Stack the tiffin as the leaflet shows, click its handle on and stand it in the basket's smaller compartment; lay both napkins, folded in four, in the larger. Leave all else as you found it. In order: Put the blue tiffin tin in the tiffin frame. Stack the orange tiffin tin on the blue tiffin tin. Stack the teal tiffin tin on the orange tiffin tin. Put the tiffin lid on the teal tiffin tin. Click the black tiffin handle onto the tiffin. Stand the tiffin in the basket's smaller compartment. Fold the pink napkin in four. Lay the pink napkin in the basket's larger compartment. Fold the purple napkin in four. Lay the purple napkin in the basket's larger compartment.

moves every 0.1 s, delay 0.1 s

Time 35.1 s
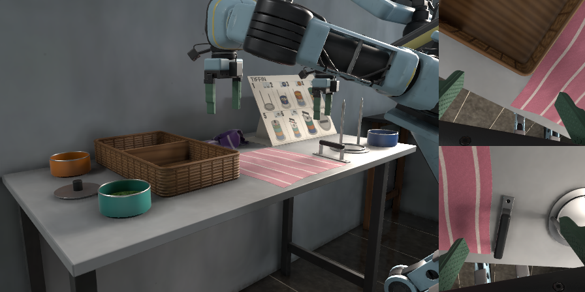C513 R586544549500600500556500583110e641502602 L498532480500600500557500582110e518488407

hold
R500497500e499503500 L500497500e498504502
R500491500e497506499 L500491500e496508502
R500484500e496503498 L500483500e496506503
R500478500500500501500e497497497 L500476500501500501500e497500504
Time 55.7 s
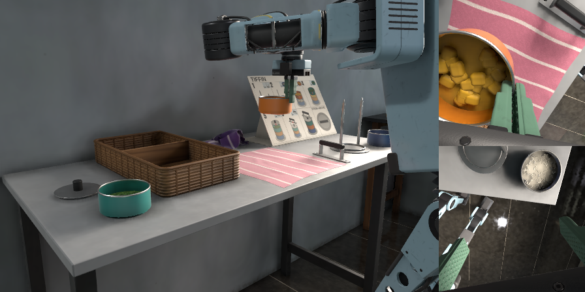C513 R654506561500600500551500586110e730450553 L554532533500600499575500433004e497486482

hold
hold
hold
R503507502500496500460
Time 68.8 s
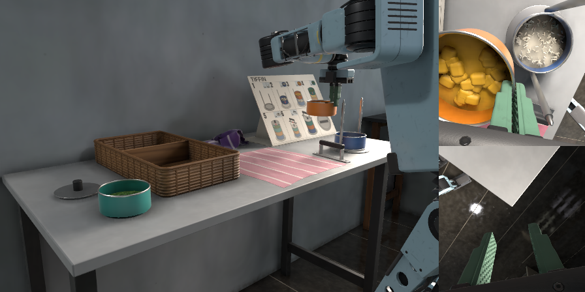C513 R676513584500600499502501600040e744461549 L603540570500600500562500422004e540491526

L529509492e518502508
L533511489e521505508
L532514487
L528515485
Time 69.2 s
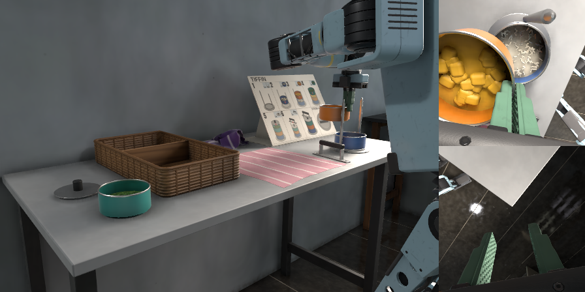C513 R676513584500600499502501600040e744461549 L615544566500600500562500422004e547493529

L522517484
L516516485
L512515488
L508512491
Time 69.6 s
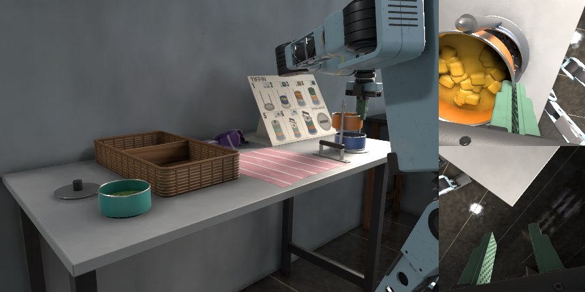C513 R676513584500600499502501600040e744461549 L624551560500600500562500421004e553498530

L504508494
L501503497500500501500
L500500499
hold
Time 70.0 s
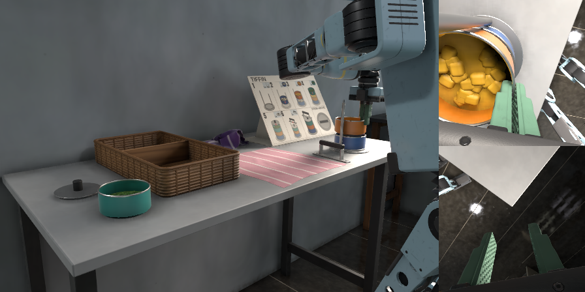C513 R676513584500600499502501600040e744461549 L626554558500600500562500421004e554500530

hold
L499500500
L499503500
L499505500
L500505500
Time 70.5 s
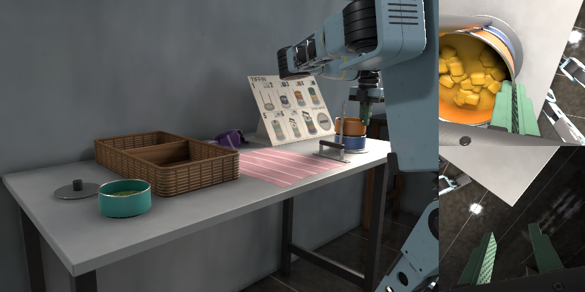C513 R676513584500600499502501600040e744461549 L626555558500600500562500421004e554501530

L500505500
L500505499
L500506499
L500499500
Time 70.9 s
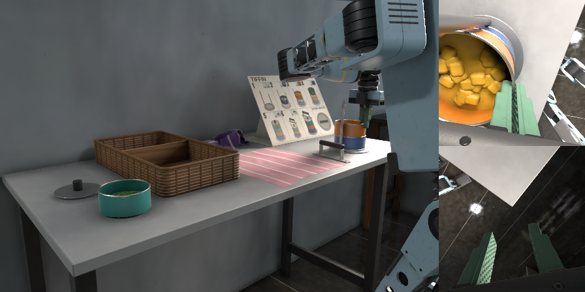C513 R676513584500600499502501600040e744461549 L626557558500600501562500421004e554501530

hold
hold
hold
hold
hold
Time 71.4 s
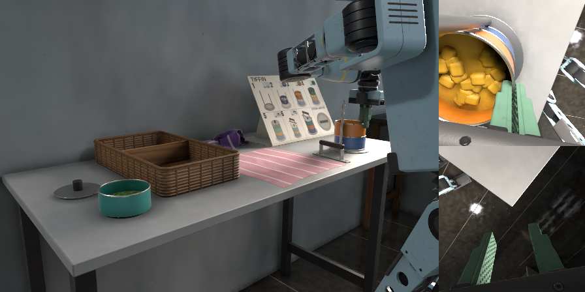C513 R676513584500600499502501600040e744461549 L626557558500600500562500421004e554502530

L500500500500500500525
hold
hold
hold
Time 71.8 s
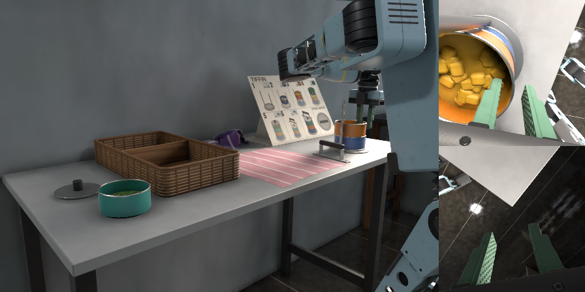C513 R676513584500600499502501600040e744461549 L626557558500600500562500421029e554502530

hold
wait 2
L500494500
L500484500
L500469500
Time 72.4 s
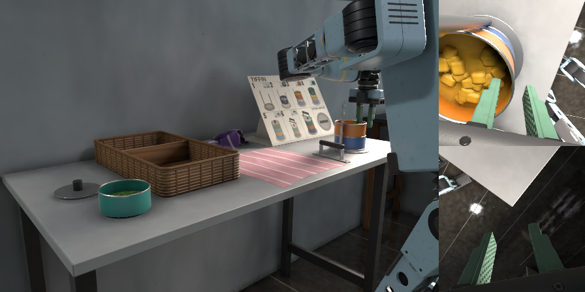C513 R676513584500600499502501600040e744461549 L626554558500600500562500421029e554500530

L500455499
L500447499
L500447499e501465505
L500457500e500462503
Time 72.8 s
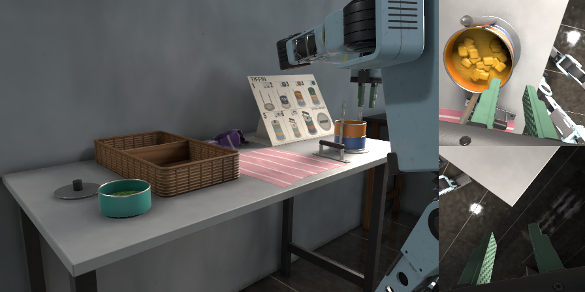C513 R676513584500600499502501600040e744461549 L626533558500600500562500421029e554489532

L500470500e500471502
L500484500
hold
hold
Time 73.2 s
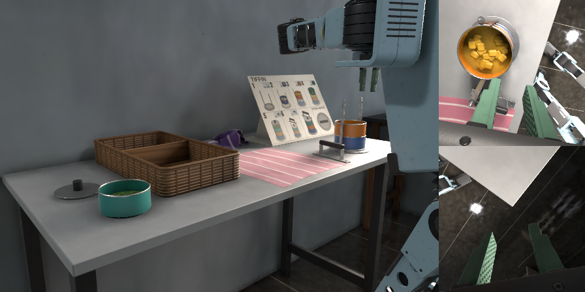C513 R676513584500600499502501600040e744461549 L626525558500600500562500421029e554481532

hold
hold
B501501502
B502504507
B503508514
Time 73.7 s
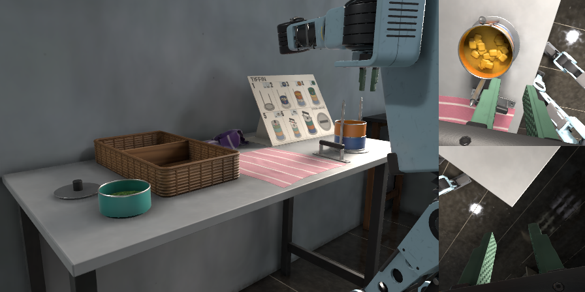C513 R676513584500600499502501600040e744461549 L625525558500600500562500422029e554481532

L498500500 B505512520
B506516525
B507519531
B508522536
